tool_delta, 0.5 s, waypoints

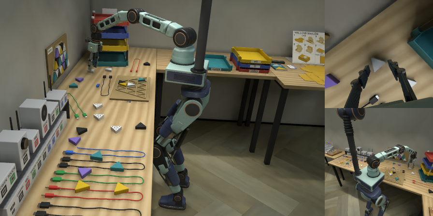R -455 740 2201, -14 99 5, 33 0 94, 64. Base. Camera 788, 3 43 90, 100 -7 0

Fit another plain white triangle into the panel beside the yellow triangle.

R496500516499501504500 B500500500
